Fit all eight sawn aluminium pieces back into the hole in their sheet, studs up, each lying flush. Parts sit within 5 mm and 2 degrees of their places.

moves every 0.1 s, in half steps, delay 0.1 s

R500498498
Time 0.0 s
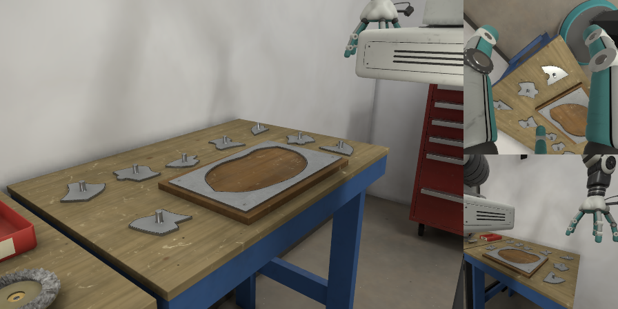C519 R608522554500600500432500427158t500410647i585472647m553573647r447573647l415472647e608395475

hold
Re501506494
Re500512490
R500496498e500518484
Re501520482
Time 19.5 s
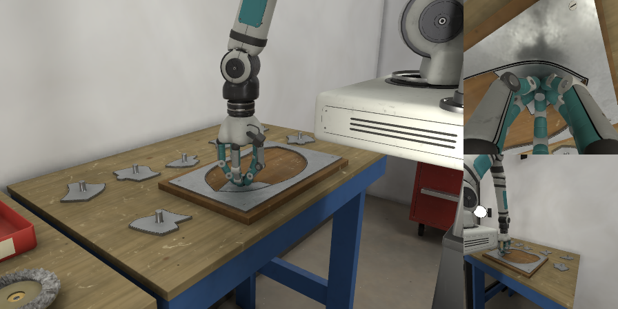C519 R503584455500600500417500556012t500484647i513496647m507511647r491511647l485495647e540426442

R504464503t500494499i508497499m506507499r495507499l493498499
R506450515500502500500t500490500i511497500m508510500r493509500l491497501
R507446535500506500500t500489501i512496501m508511501r493510501l489496501
R511458564500510500500t500488501i512496501m507510501r493510501l489496501
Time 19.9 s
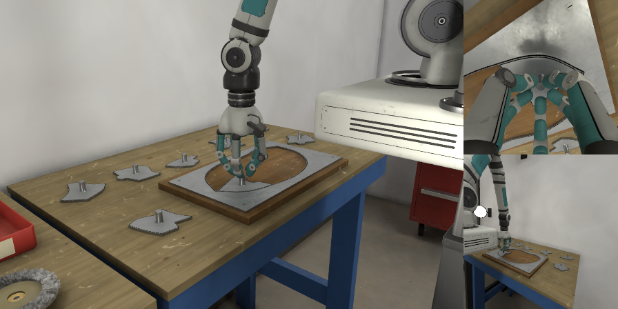C519 R504574458500600500418500558033t500475646i523493646m514519646r485519646l476492646e549421441

R515478591500514500500m505507500
R518492610500516500500t500496500m503504500
R518496620500518500500
R520498624500520500500
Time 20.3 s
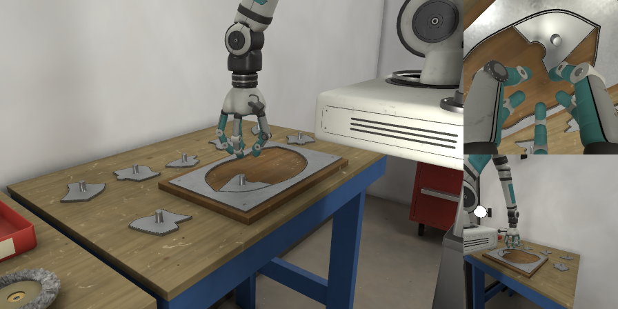C519 R507571477500600500424500565048t500467647i530490647m519526646r481526647l469490647e552422450

R522500625502520498500
R521500627502518498500
R520498624502518500500
R520498624502520500500
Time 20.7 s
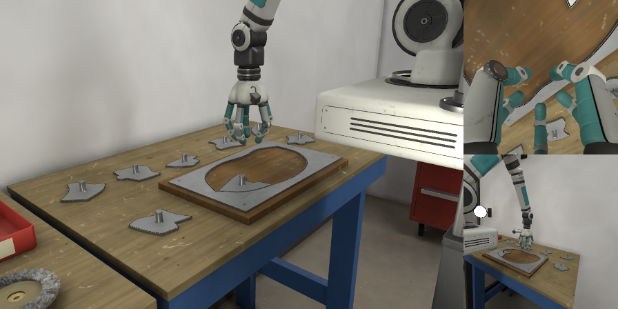C519 R511571505500600499435501576049t500467647i531490647m519526647r481526647l469490647e553427463

R520498624502520500500
R520500624502518500500
R520500624502518500500
R520498624502520500500
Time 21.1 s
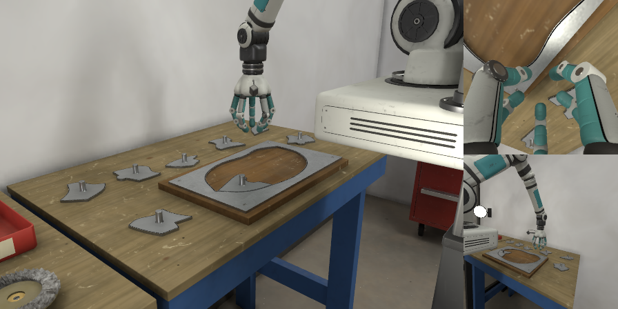C519 R514571532500600500446500584049t500467647i531490647m519526647r481526647l469490647e554435476

R520498624502520500500
R520498622500518500500
R520498622500518500500
R520498624502520500500
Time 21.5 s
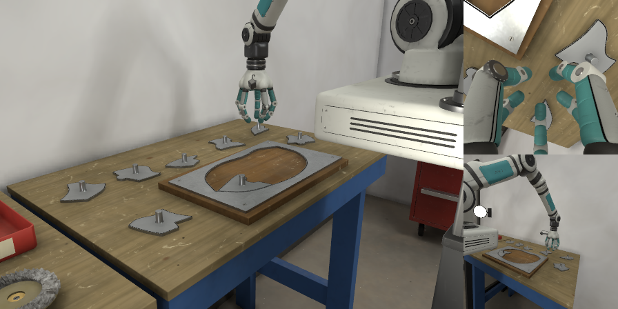C519 R518571559500600499459501591049t500467647i531490647m519526647r481526647l469490647e556448490

R518498622502520498500
R516498610502516498500
R514498593502514500500
R510496566504510503500
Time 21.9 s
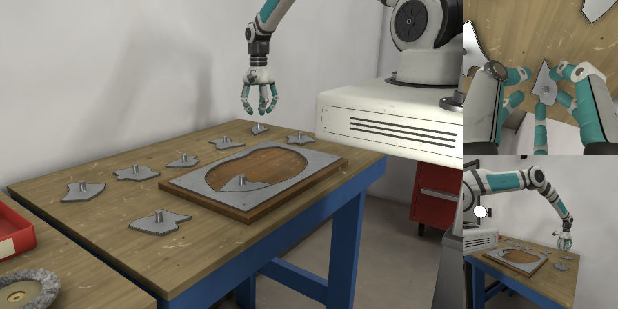C519 R522571585501600499471501596049t500467647i531490647m519526647r481526647l469490647e557466501

R506496539504506501500
R502496516
hold
hold
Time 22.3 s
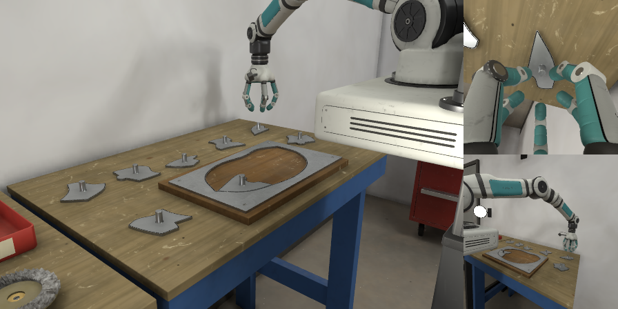C519 R523571593500600500475500597049t500467647i531490647m519526647r481526647l469490647e557471504

hold
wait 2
R498496498
hold
R501498496
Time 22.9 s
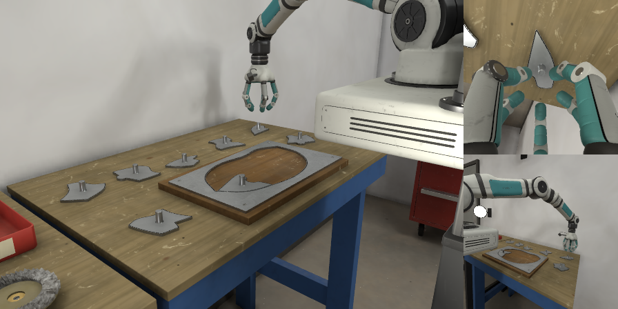C519 R523571593500600500475500597049t500467647i531490647m519526647r481526647l469490647e557471504

hold
hold
R500516498t500502500i498501500m499499500r502498500l502501500
R500536498t500505500i495502500m497496500r504495500l505502500
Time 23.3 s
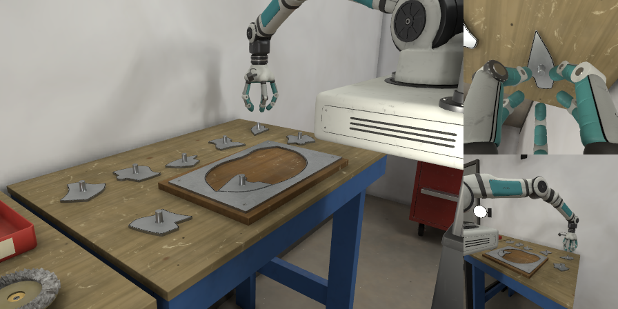C519 R523571592500600500475500597049t500467647i531490647m519526647r481526647l469490647e557472504

R500552498t500505500i495502500
R502554500t500505500i494502500m497496500r504495500l505502500
R502550498t500505500i494502500m497496500r504495500l505502500
R502540498500502502500t500505500i494502500m497496500r504495500l505502500
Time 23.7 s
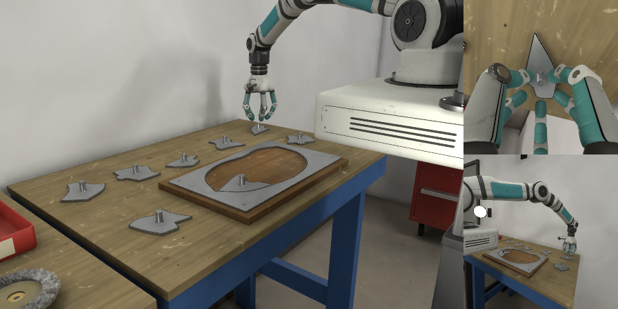C519 R523583593500600500475500597037t500473647i525492647m516522647r485521647l474492647e556479506

R500524498t500505500i494502500m497496500r504495500l505502500
R500514498500500500500t500505500i494502499m497496500r504495499l505501500
Rt500505500i494502499m497496500r504495499l506501500
Rt500505500i494502500m497495500r503495500l506502500
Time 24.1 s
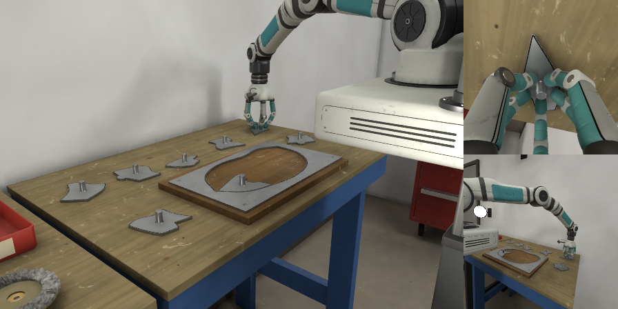C519 R523588593500600500476500597024t500480647i518494647m512517647r489515647l480494647e556482506

Rt500505500m497495500r503496500l506502500
Rt500505500i495502500m497495500r503495500l506502500
Rt500505500i494502500m496495500r503495500l506502500
Rt500505500i499500499m496495499r501499499l506502499
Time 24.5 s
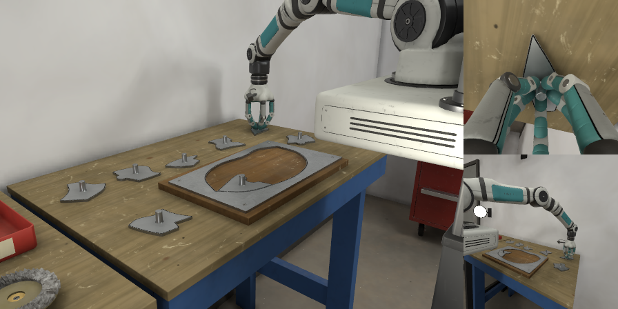C519 R522588593500600500476500597012t500486647i514496648m509512647r492511648l486496647e556482506

Rt500500499l502501499
Rt500504498i492503496m496495497r505493496l507502496
Rt500507495i487504493m494491493r508489493l511503493
Rt500510495i484505492m492489492r509487492l514505492
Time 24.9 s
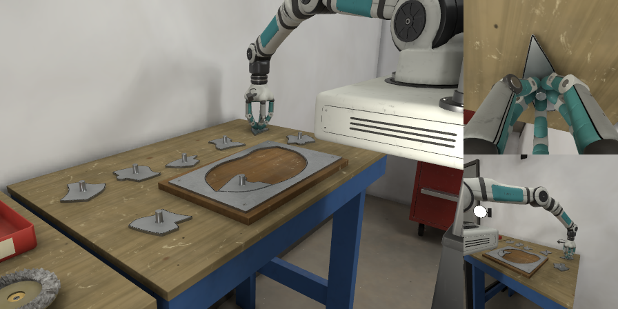C519 R523588593500600500476500597010t500486647i513496647m508510648r493510647l488496648e556482506

R503496496
R503480496t500509495i486505492
R501462494l513504492
R495444481
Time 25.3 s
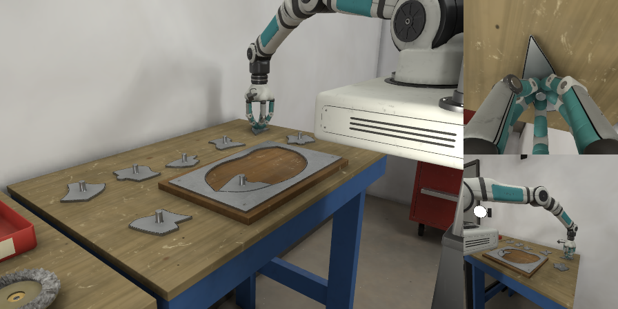C519 R523586592500600500476500597009t500487647i512496648m507510647r493510647l488496647e557479506

R490434460500498500500
R482440433500496500500
R478458406500494500500
R472478389500494500500
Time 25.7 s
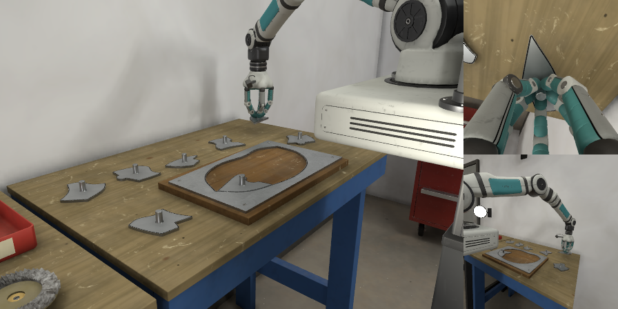C519 R519573579500600500473500596009t500487647i512496648m507510647r493510647l488496647e556460498

R469490382498494500500
R470498378498494500500
R470498378498494500500
R470496378498494500500
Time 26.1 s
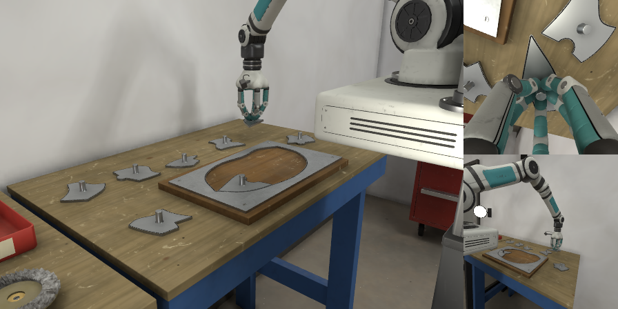C519 R513573556500600500469500595009t500487647i512496648m507510647r493510647l489496647e552444485

R470498378500494500500
R470498378500494500500
R470498378498492500500
R470498380498492500500
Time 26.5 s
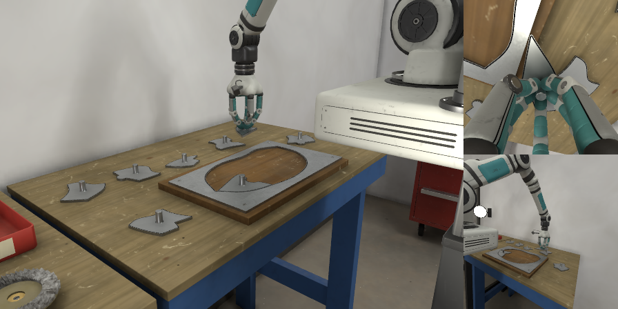C519 R506572530500600501465499594009t500487647i512496648m507510647r493510647l489496647e549435472

R470498380498494500500
R470496380498494500500
R472496380498494502500
R472498380498494502500
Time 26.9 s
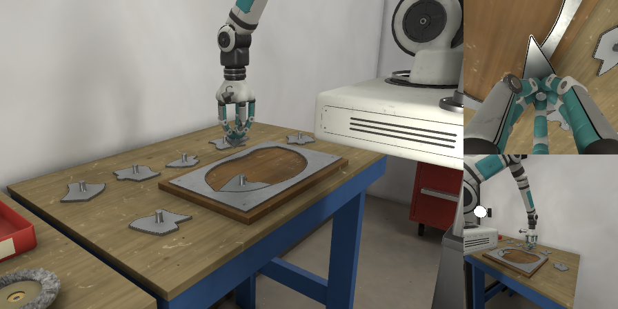C519 R499572503501600500460500592009t500487647i512496648m508510647r493510647l489496647e546429460

R472498380500494500500
R471498382500494500500
R474500391498494502500
R479506412498494502500
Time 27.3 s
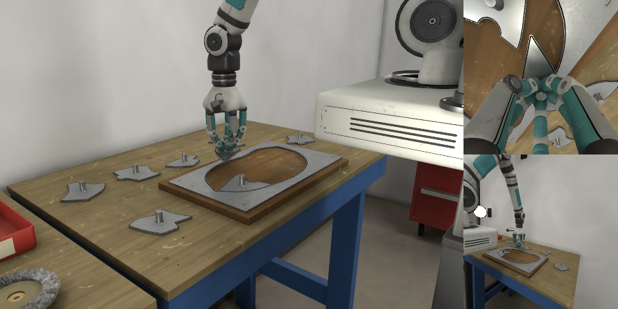C519 R493572477500600501456500590009t500487647i512496648m508510647r493510647l489496647e544426448

R486516435
R491526464498498500500
R498530486
R500524498
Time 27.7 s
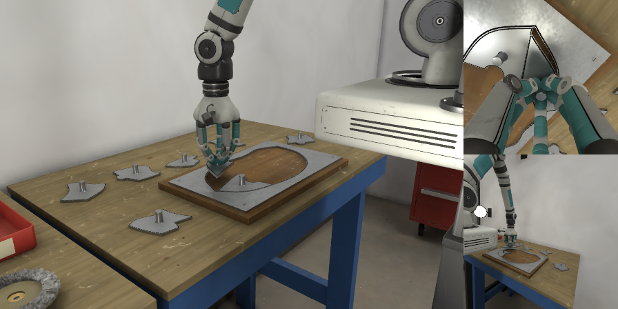C519 R489577465501600500454500589009t500487647i512496648m508510647r493510647l489496647e539428445

R502518500
R502508500
hold
hold
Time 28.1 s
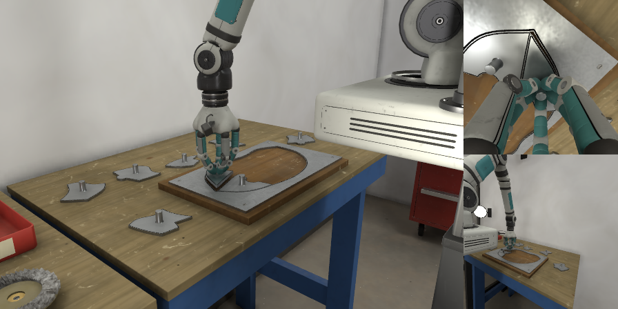C519 R489581465500600500454500589009t500487647i512496648m508510647r493510647l489496647e537430446

hold
hold
R504498501
R506498503
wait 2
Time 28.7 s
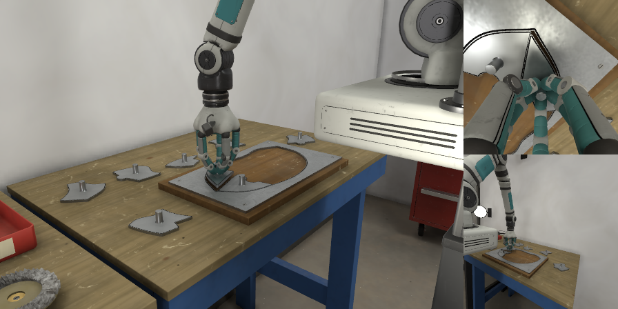C519 R490581465500600500454500589009t500487647i512496648m508510647r493510647l489496647e537430446

hold
R500502500500502500500
R500506500
R502508500500502500500
R502508498
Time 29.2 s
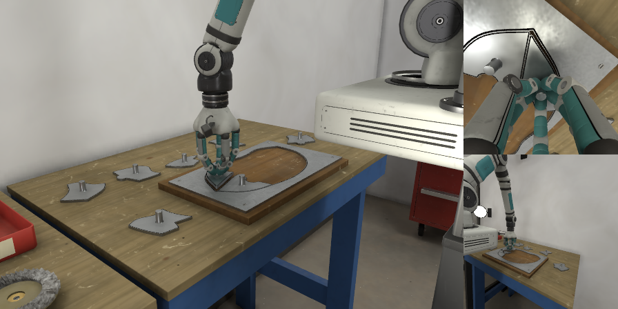C519 R489582465501600500455501589009t500487647i512496648m508510647r493510647l489496647e536431447

hold
R501502496
R502502498
R502504498
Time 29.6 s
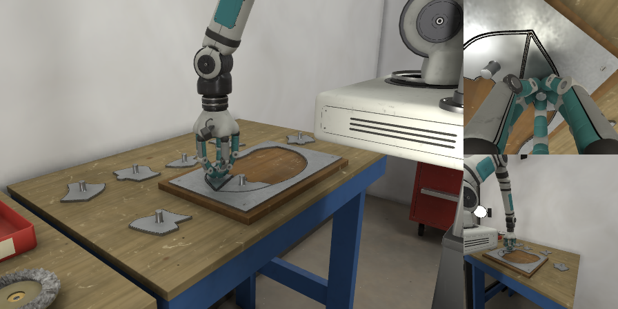C519 R489583465501600500455501589009t500487647i512496648m508510647r493510647l489496647e535431447

hold
R502498500
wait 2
Rt500505497i493502496m496494496r504494496l507502496
R502496500t500499500i499500500m500499500r500499500l501500500
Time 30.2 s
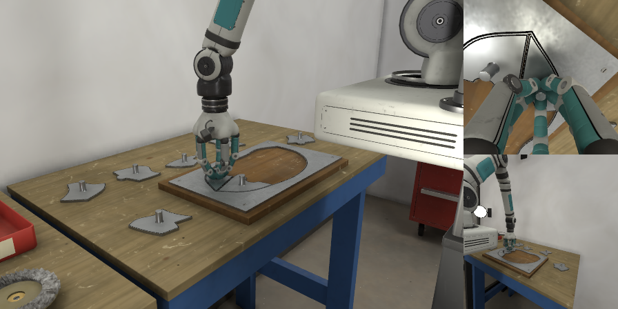C519 R489584465501600500455501589009t500487647i512496647m508510647r493510647l488496647e535432447

Ri501500500m500501500r500501500l499500500
Rm500501500r500501500
Rt500500499i501500499m500501499r500501499l499500499
R504494501t500499499m501501499r499501499
R504480501t500495499i505498499m503504499r497504499l495498499
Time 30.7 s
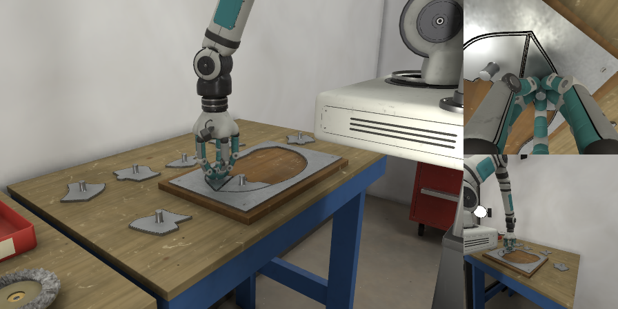C519 R489583465501600500455501589013t500485647i514495648m508512647r492511647l486496647e535431447

R502464500t500492500i507498500m505506500r495507500l492497500
R489450504t500490501i510497500m506508501r494509500l490497500
R474446510t500489501i510497500m506509501r493509500l489497500
R452458521500502500500t500489500i511497500m507509500r493509500l489497500
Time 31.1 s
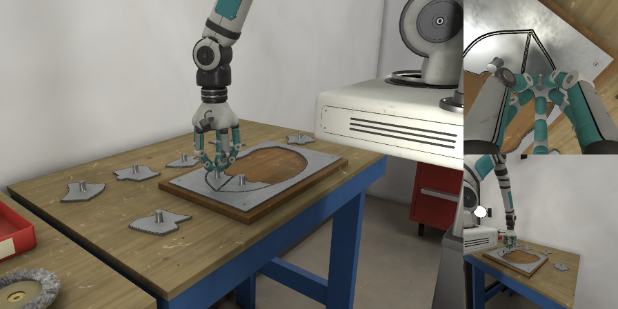C519 R486574466500600500455500589033t500474647i523492647m514519647r486520647l477493647e540427445

R433478528500506500500t500493500r495507500l492497500
R416492536500506500500
R407496539500506502500i502499500m501502500
R407498541500506502500
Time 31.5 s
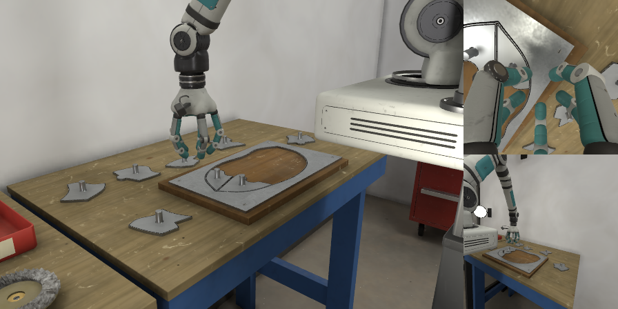C519 R471571472501600500458501591048t500467647i531490647m519525647r481526647l469490647e533433448

R407498541500506500500
R407498539502506500500
R407498539502506502500
R416496536500506502500
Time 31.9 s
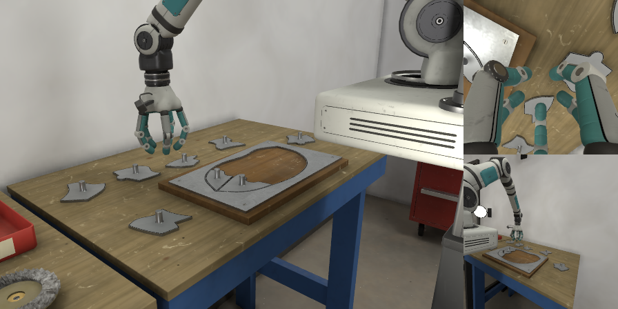C519 R450571481501600500463500593049t500467647i531490647m519526647r481526647l469490647e522446452

R429496530500506502500
R450498521
R472498512
R489496506
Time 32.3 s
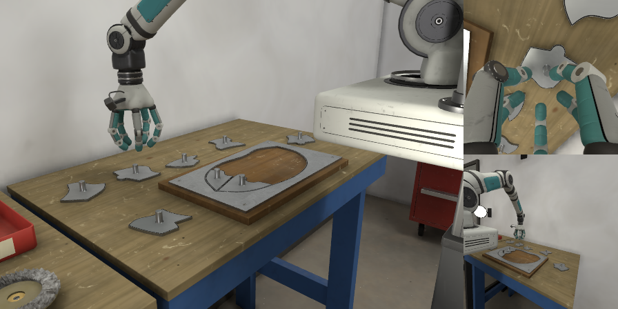C519 R436571486501600499466501594049t500467647i531490647m519526647r481526647l469490647e516455454

hold
hold
hold
R502516500t500504500i496501500m498497500r502497500l503501500
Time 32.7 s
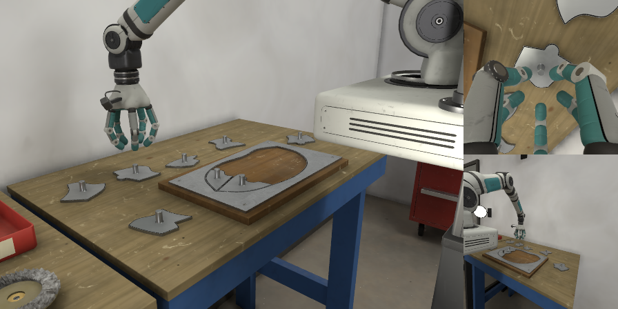C519 R435571487500600500466500594049t500467647i531490647m519526647r481526647l469490647e516455454

R502536500t500506500i494502500m497496500r503496500l505502500
R502552500t500506500m497496500r503496500
R502556500t500506500i494502500m497496500r503496500l505502500
R502550498t500506500i494502500m497496500r503496500l505502500
